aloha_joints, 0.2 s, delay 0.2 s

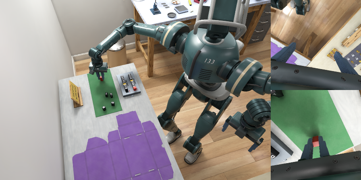R joints 51 78 -57 89 -97 84 -35, 418 -498 34, 0 0 -100, 70 -71 0, 17. L joints 15 109 4 128 117 -94 37, 292 356 240, 0 0 -100, 0 100 0, 110. Torso joints 395. Base. Camera 835 390 1031, -40 -50 -77, -75 66 -4
[0.265, 1.904, 0.071, 2.235, 2.038, -1.633, 0.647, 1.00, 0.890, 1.360, -0.998, 1.559, -1.701, 1.473, -0.610, 0.15, 0.395, 0.000, 0.000, 0.000]

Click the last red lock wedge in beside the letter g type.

[0.265, 1.904, 0.071, 2.235, 2.038, -1.633, 0.647, 1.00, 0.951, 1.380, -0.955, 1.602, -1.680, 1.577, -0.593, 0.08, 0.394, 0.000, 0.000, 0.000]
